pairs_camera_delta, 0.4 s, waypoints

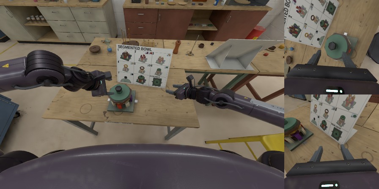R 194 -40 632, -51 -21 84, 78 -52 34, 60. L -175 -45 523, 25 3 97, 18 98 -8, 70. Base. Head 0 56. Camera 643, 0 -56 -83

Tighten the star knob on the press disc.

done
